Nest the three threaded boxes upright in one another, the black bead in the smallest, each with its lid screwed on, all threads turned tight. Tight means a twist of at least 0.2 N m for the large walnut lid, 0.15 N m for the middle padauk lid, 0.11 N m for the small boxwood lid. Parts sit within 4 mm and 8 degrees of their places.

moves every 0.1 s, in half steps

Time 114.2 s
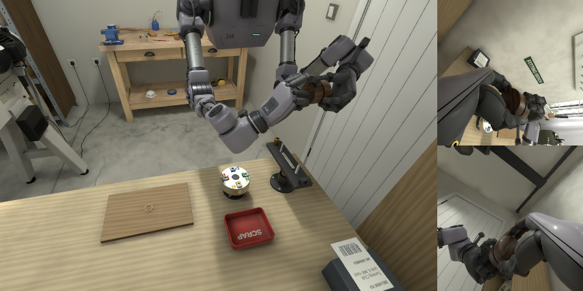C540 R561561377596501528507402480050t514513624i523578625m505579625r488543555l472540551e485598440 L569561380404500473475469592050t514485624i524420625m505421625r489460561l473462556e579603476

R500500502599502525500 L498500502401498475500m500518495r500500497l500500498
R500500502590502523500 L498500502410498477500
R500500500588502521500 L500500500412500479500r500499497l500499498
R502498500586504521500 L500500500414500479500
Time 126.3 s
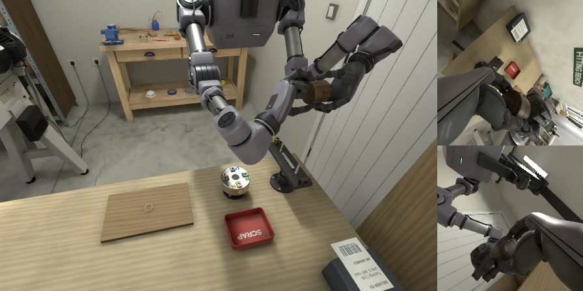C540 R560561377596499528482420557050t515513624i523578625m505579625r488543555l472540551e491572421 L569561379404500473489408538053t515489625i523421626m505422626r489460566l473462559e586590461

R500500500504500501500 L500500500496500499500t500499500i500501500m500501499
R500500500530500508500 L500500500470500492500t500486499i500504499m500505498r500500499l500500499
R500502500560500516500 L498498500440500484500t501472495i499508498m500508496r500500497l500500497
R498504502584500522500 L499502504418500478500t502466493i499514498m500514496
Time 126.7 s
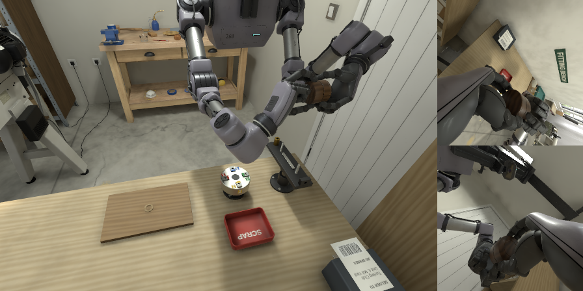C540 R561561377596499528490406532050t515513624i523578625m505579625r488543555l472540551e489580425 L569561379404500473482424563050t515487624i523421625m505422625r489460564l473462557e583594465

R500502502595500524500 L498500502407500476500t502468493i499515497r500500497
R500502502601500527500 L498500502399498475500t502468493i499519497m500518495r500500497l500500498
R498502502601502527500 L498500502399498475500l500500498
R500502502597502525500 L498500502403498475500r500500497l500500498
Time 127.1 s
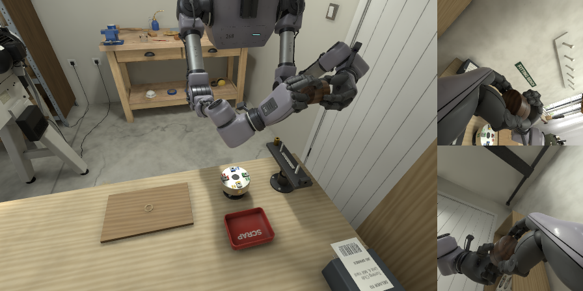C540 R561561378596500528511408462050t515514624i523578625m505579625r488543555l472540551e485600442 L569561379404500473473489596050t515487624i523422625m505422625r489460561l473462555e579604477

R500500502590502523500 L498500502410500477500l500499498
R502498500588502523500 L500500500410500477500r500499497l500499498
R500498500588502523500t502533492i499483497 L498502502412500479500
R500496500588502523500 L498502500412500479500r500499498l500499498
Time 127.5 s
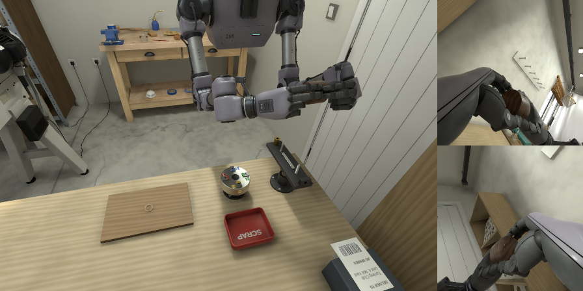C540 R560561378596500528524453415050t514513624i523578625m505579625r488543555l472540551e490608456 L568561380404500473477553582050t515487624i523422625m505422625r488459557l473461552e586608484

R502496500588502523500 L500502500414500479500
R502496498586502523500 L502502500414500479500
R502496498576502521500 L502500498425500480500r500499499l500499499
R502496500565502518500t507533493i499484497 L502500498435500482500
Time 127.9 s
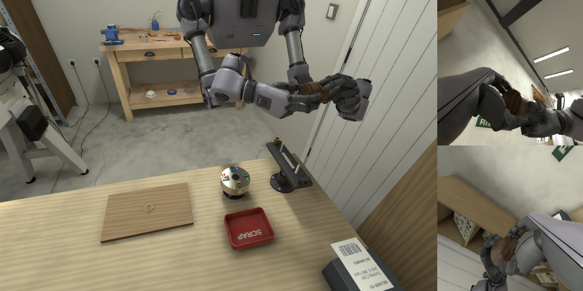C540 R560561377597500526526512404050t511514624i523578625m505579625r488543555l472540551e500606457 L568561379404500472489592538050t516487625i523422626m505423625r488458556l472460551e597603478

R502496500547500513500 L502500500451500488500
R500498500533498510500 L502502502465502491500
R500498500518498507500t510533493 L500502500483502495500
Lt498467492r500499500
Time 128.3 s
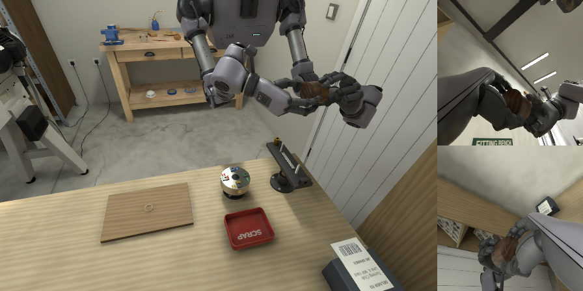C540 R561561377596500526525532409050t509514624i523577625m505579625r488543555l472540551e503603454 L569561379404499472494598519050t519487625i523422626m505423625r488458556l472460550e600598473

L500502502498500498500
Rt512533493m499483496 Lt496467492
L500500500
hold
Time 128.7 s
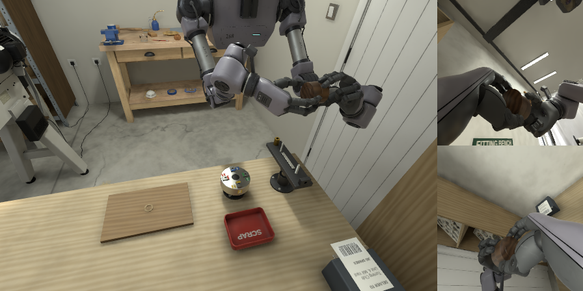C540 R561561377596501526525532409049t515514625i523577625m505580626r488543555l472540551e503603454 L569562379404499472494598519050t518487625i523422626m505423625r488457556l472460550e600598473

R500500500506500501500 L500500500495502497500
R500500500509500502500 L500500500491502498500
Rt506532492i499484497m499482495 L500500500493500497500t497468492
hold
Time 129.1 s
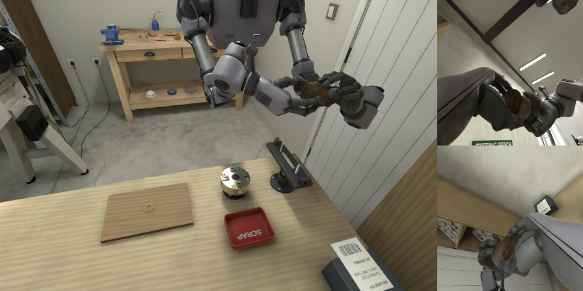C540 R561561377596501526524535410049t515514625i523577625m505580626r488543555l472540551e503603453 L569562379404500472495599516050t517487625i523422626m505423625r488457556l472460550e600597472

hold
hold
R500500500498500498500 L500500500502500502500t496467492
R500500500493500497500 L500500500507500503500
L500500500506500501500
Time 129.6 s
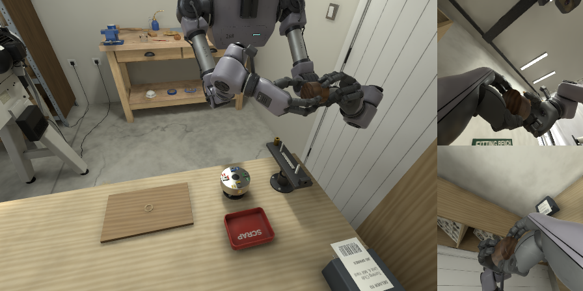C540 R561561377596500526525533409049t515514625i523577625m505580626r488543555l472540551e503603454 L569562380404499473494598518050t516487624i523422626m505423625r488457556l472460550e600598473

hold
R500498502500500500500t504532492m499482495
L500500500498500500500
hold
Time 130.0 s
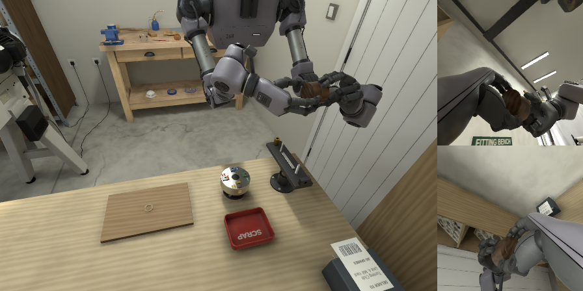C540 R561561377597501526525531408049t516515625i523577625m505580626r488543555l472540551e503603454 L569561380404500473494598520050t514487624i523422626m505423625r488457556l472460550e600599473

hold
R500500500t503524495i499488498m499486497
Rt501508499i500496499m500495499
Rt501500500i500501500m500500501
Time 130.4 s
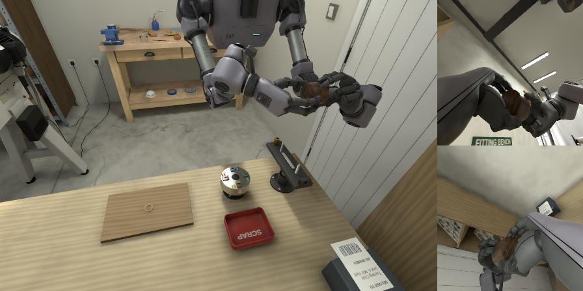C540 R561561377597501526525531408051t514514624i523578625m505581626r488543555l472540551e503603454 L569562380404500473494598520050t513487624i523422626m505423625r488457556l472460550e600599473

Rt501499500m500501500 Lt502468492i499517496m500517495
Rt501499500
Rt500499500i500501500m500499499
Rt500497500i500502500m500501500 Lt505467492i499516497
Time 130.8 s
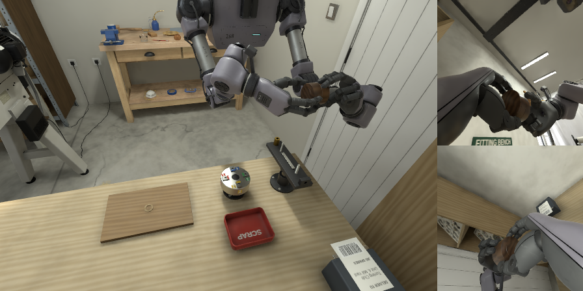C540 R561561377596501526525531408054t515513625i524580625m505584626r488543555l472540551e503603454 L569562380404500473494598520050t512488624i523423625m505423625r488457556l472460550e600598473

Rt500493500i501506500m500505500r500499503l500499502
Rt500492500i501509500m500508499r500499505l500499504
Rt500495500i501506500r500499505l500499504
Ri500502500m500502500r500499505l500499505
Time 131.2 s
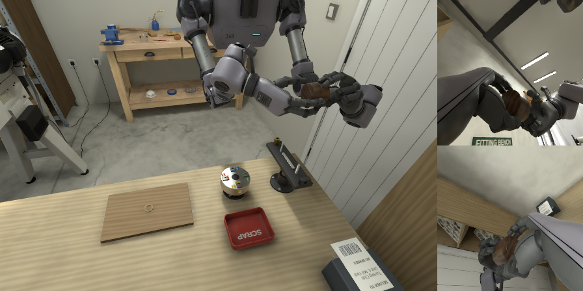C540 R561561377596501526525531408069t515505625i524588625m505591625r488542560l473539555e503603454 L569562380404500473494598520050t512488624i523423625m505423625r488457556l472460550e600598473

Rm500498500r500499505l500499504 L500500500t505467493
Rm500497500r500499504l500499504
Rt500501500r500499503
hold
Lt505466493
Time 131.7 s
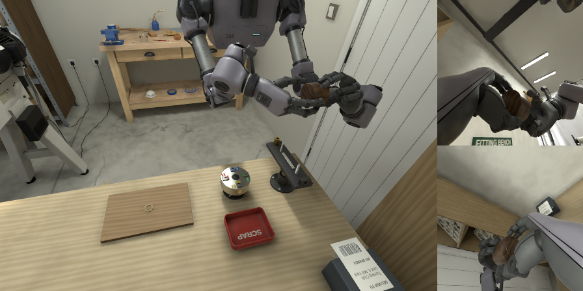C540 R561561377596501526525531408068t515505625i524588625m505589625r489541565l473537559e503603454 L569562380404500473494598520050t513488624i523423625m505423625r488457556l472460550e600598473

hold
hold
R498504502499502504500
R496508503498504509500
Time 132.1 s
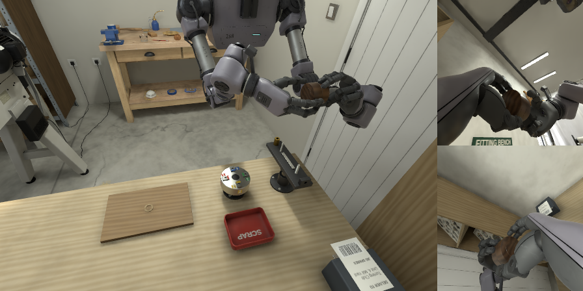C540 R560561377597502526524531408067t515506625i524588625m505588625r489540566l473537560e503603454 L569562380404500473494598520050t515488624i523423625m505423625r488457556l472460550e600598473

R498508502499504506500
hold
hold
hold
Rt500503500i500497500m500496500
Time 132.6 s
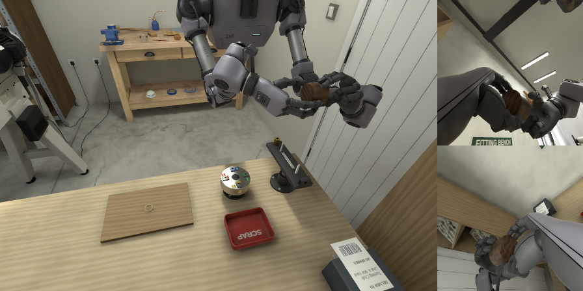C540 R560562378597505524521531408067t515506625i524588625m505588625r489540566l473537560e504603455 L569562380404500473494598520050t515488624i523423625m505423625r488457556l472460550e600598473

Rt500506500i499493500m500493500
Rt500509500i499490500m500490500
Rt500511500i499489500m500490500 Lt505466492m500516496
Rt500506500i500499500m500497500
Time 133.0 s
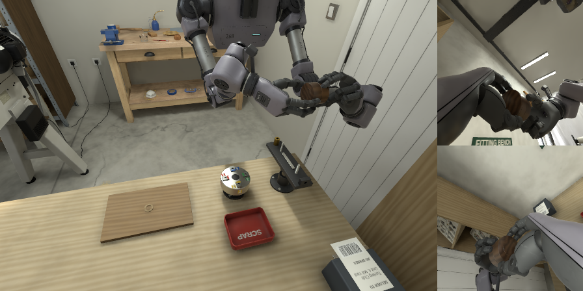C540 R560562378597505524521531408052t515512625i523580626m505579626r489540566l473537560e504603455 L569562380404500473494598520050t516488624i523423625m505424625r488457556l472460550e600598473

Rt500510499i500496499m500496499r500500499l500500499
Rt501522496i499490498m500491497r500500497l500500497
Rt502531493i499484498m500486496
Rr500500497l500500497
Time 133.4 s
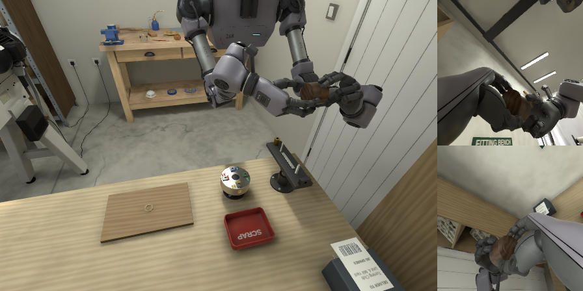C540 R560562378597504524522532408050t515515624i523580625m505579625r489540563l473537557e504603455 L569562380404500473494598519050t516488624i523423625m505424626r488457556l472460550e600598473

Rt502532492i499482497m500483495r500500497l500500498
Rm500483496l500500498
Rr500500497l500500498
hold
Rt503532492r500501497l500501498 Lt502482498i499508499m500508498
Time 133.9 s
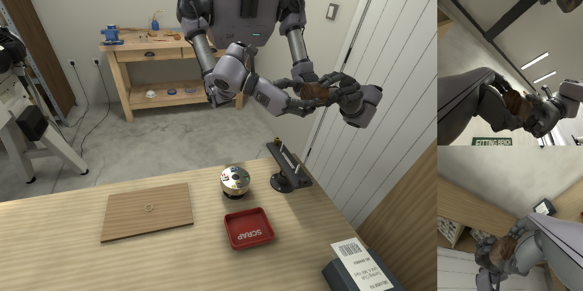C540 R560562378597504524522532408050t515515624i523579625m505579625r489540559l473537554e504603455 L569562380404500473494598519050t516488624i523423625m505424626r488457556l472460550e600598473

Lt501500500i500501500m500501500
Lt500501500i500499500m500499500
Rr500501499l500501498
Lt500499500i500499500m500499500
Lt501500500i500499500m500499500
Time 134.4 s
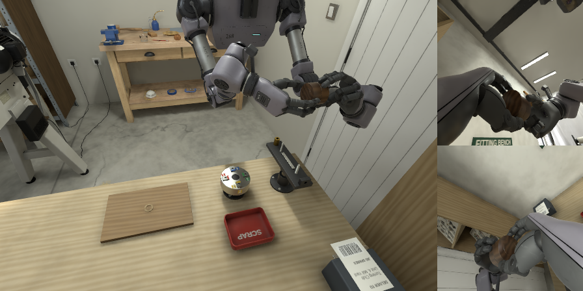C540 R560562378597505524522532408050t515514624i523579625m505579625r488542557l473539552e504603455 L569562380404500473494598519054t515491624i523421625m505422626r488457556l472460550e600598473

Lt500504500i500495500m500495500
Lt500505500i501492500m500491500r500502504l500501504
Lt499503500i501494500m500493500r500501505l501503505
Lt500499500i500498500r500501505l501502506
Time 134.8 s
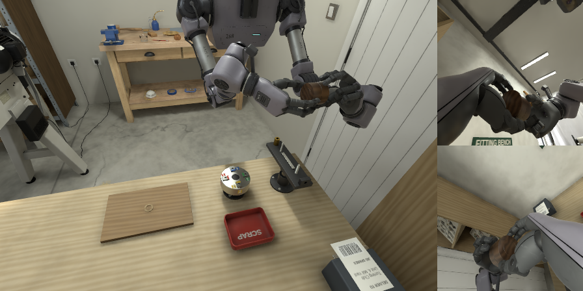C540 R560562378597505524521531408050t515515624i523579625m505579625r488542557l472539551e504603455 L569562380404500473494598520066t515495624i524414625m505414626r488458559l473461554e600598473

R500498498489498494500 L500500500511500504500t500498500r500501505l500501505
R501492496470492482500 L500500498532500508500t500498500r500501505
R500494498467490480500 L500500500536500509500m500501500r500501504l500500502
R498496498482496489500 L500500500522500506500r500501502l500500501
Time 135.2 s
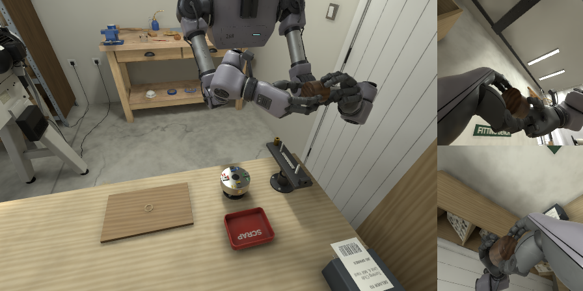C540 R560561377596500528528514405050t515515624i523579625m505579625r488542557l472539551e500605456 L569562379404500473490593536064t515493624i524414625m505414626r489459565l473462559e598602476

L500500500
hold
hold
hold
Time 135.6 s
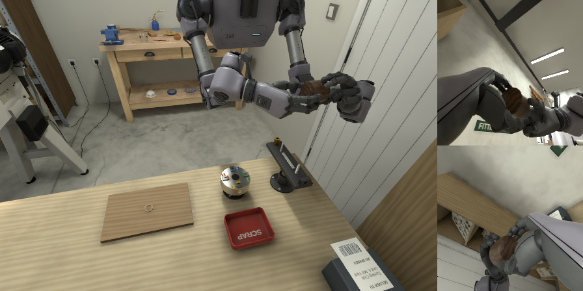C540 R560561377596499528528512405050t514515624i523579625m505579625r488542557l472539551e499605456 L569562380404500473489592539064t515493624i524414625m505414626r489460566l473462559e598602477

hold
R500500500500500498500 L500496500t500498500i500502500m500502499
R500500500501498496500 L500492500t500495500i500505500m500506499
Lt500492500i499508500m500509500
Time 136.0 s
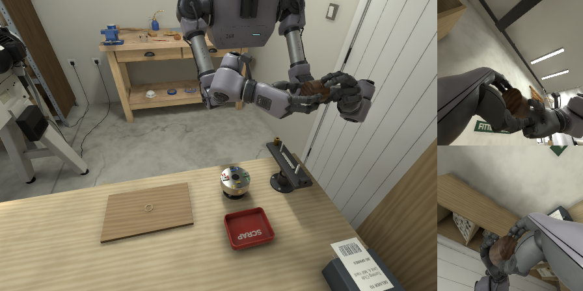C540 R560561377596498529529512405050t514515624i523579625m505579625r488542557l472539551e499606456 L569561380404500473489592539060t515491624i524416625m505417625r489460566l473462559e598602477

Lt500490500i499510500m500510500
Lt500493500i500499500
L500500500t500489499i500504500m500504499r500500499l500500499
Rt505532492r500501499l500501500 Lt501477496i499510498m500509497r500500497l500500497
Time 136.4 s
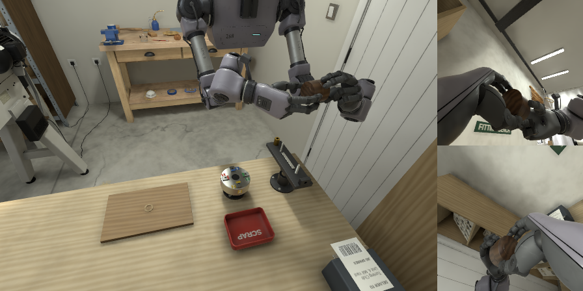C540 R560561377596497529529512405050t514515624i523579625m505579625r488542556l472539551e498606456 L569561379404500473489592538052t515487625i524419626m505421626r489460565l473462559e598602477

L500500500498500500500t502468492i499517497m500514495
R500500500504500501500 L500500500494500499500t502469493r500500497
R500500500511500504500 L500500500489500496500t503468492i499518497m500517495r500500497l500500498
R500500500513500504500 L500498500487500496500t502468492l500500498
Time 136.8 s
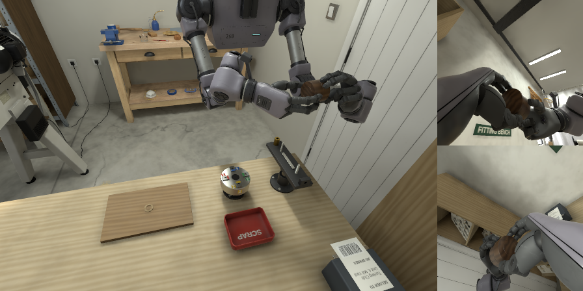C540 R560561377596497529529516406050t513514624i523579625m505579625r488543556l472540551e499605455 L569561379404500473490594534050t517486624i523420625m505422625r489460561l473462555e598601476

R500500500513500504500 L500498500487500496500m500516496r500500497l500500498
R500502500511500502500 L500500500491500498500r500499497l500499498
hold
R500502500502500502500t509533492 Lt498468492r500499498l500499498
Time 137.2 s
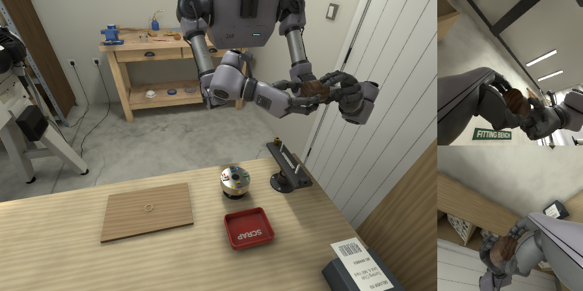C540 R560561377596497529529521407050t512514624i523579625m505579625r488543556l472540551e499605455 L569561379404500473491595530050t518486625i523420625m505423625r488459558l473461553e599600475

hold
L500498500496500499500
R500500500506500501500 L500498500494500499500t497467492r500499499l500499499
R500500500509500502500 L500498500491500498500
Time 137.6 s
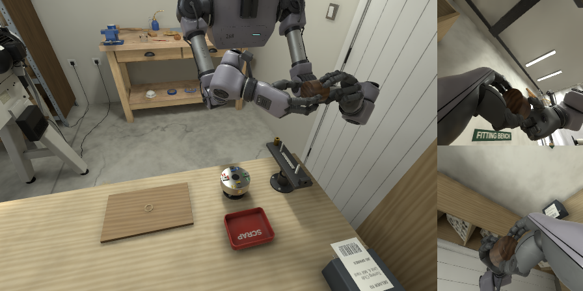C540 R560561377596497529529522407050t513514624i523579625m505579625r488543556l472540551e499605455 L569561379404500473492595529050t518486625i523420625m505423625r488458557l472461552e599600475

hold
Rt510533492
R500502500504500501500
Lt496467492r500499499
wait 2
Lt497483497i500509499m500508498
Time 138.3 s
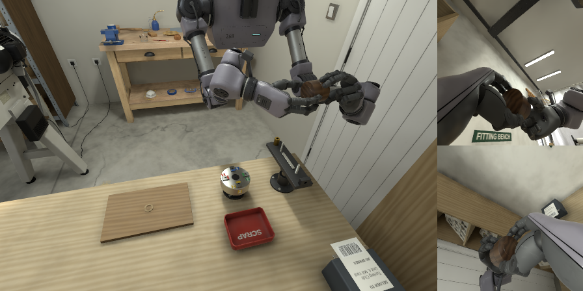C540 R560561377596497529529523407050t513514624i523579625m505579625r488543556l472540551e500605455 L569561379404500473492596528050t518486625i523421625m505423625r488457555l472460551e599600474

Lt501500500i500500501m500501500r500501501
Rt511533491 Lt500501500i500499500m500499500
hold
Rt504533491 Lt499500500i500499500m500499500
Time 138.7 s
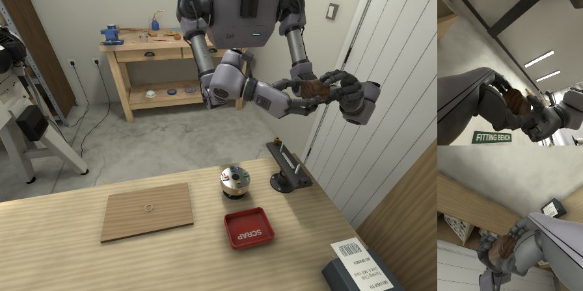C540 R560561377596497529529525407049t521514625i523579625m505577625r488543556l472540551e500605455 L569560379404500473492596527054t519489625i524419625m505421625r488458556l472460551e599600474

L500502502498500500500i500499500
Rt500533492m500486496 Lt499504500i500496500m500496500
Lt498507500i501492500m500492500r500501504l500501504
L500500500t497507500i501491500m500489500r500501505l501502505
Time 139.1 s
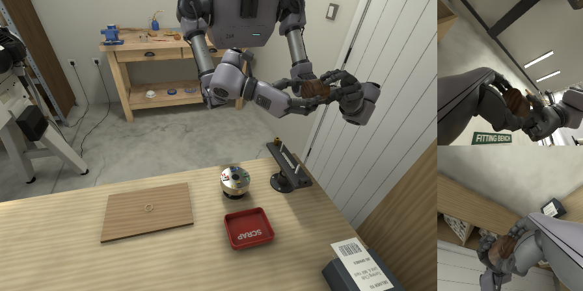C540 R560561377596497529528525407049t520514624i523579625m505577625r488543556l472540551e500605455 L569561380404500473492596526062t518492625i524414626m505416625r488458557l472461552e599600474

Rt500533492 Lt498504500i500495500m500494500r500501505l501502506
Lt498501500i500500499m500499500r500501505l500501504
Li500503500r500501505l500500503
R487500496 Li500502500
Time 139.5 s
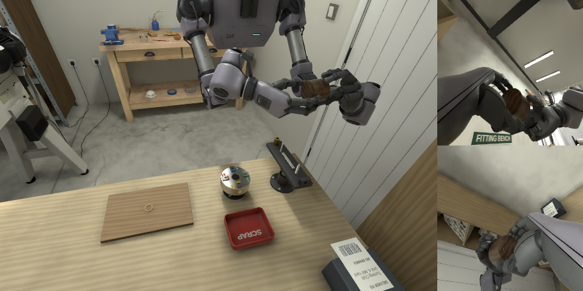C540 R560561377596497529528525407049t518514624i523579625m505578625r488543556l472540551e500605455 L569561380404500473492596526070t515496625i524410625m505411625r489460564l473462558e599600474

R465500489
R441510479499502506500
R425528470495506515500t501533492
R421552461491512526500
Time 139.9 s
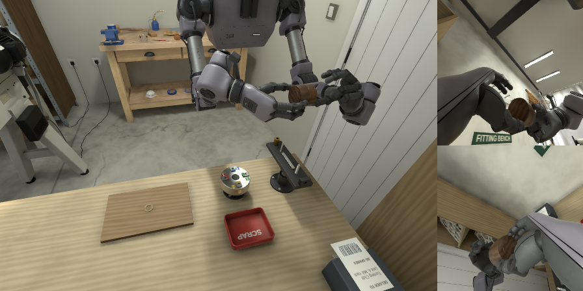C540 R549564373596503527525525406049t517514624i523579625m505578625r488543556l472540551e486606451 L569561379404500473492596526070t515496625i524411625m505411625r489460566l473462559e599600474

R430572455487516537500
R432586455487518546500
R431586459488518549500
R425584464490516551500
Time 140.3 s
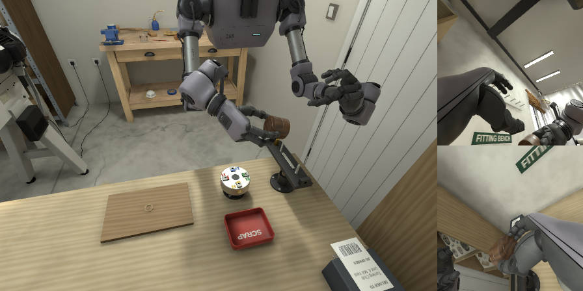C540 R534582363593534513507520402049t516514624i523579625m505578625r488543556l472540551e477606450 L569561380404500473492596526070t515496625i524411625m505411625r489460566l473462559e599600474

R418582466490514553500
R413576471492512553500
R407572476493512555500
R400566481495510556500t501532492
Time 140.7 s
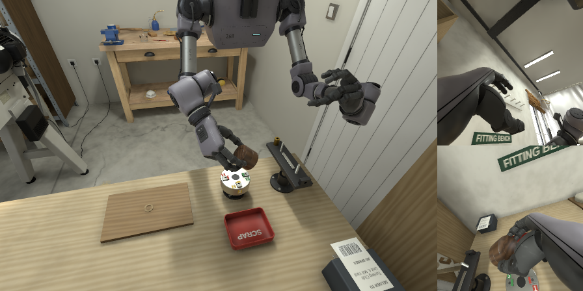C540 R514599356574568502491513401049t516514624i523579625m505578625r488543556l472540551e472606450 L569561380404500473492596526070t515496625i524411625m505411625r489460566l473462559e599600474

R400558488497510556500
R392552491499508557500
R391544497503508556500
R388538502505506556500
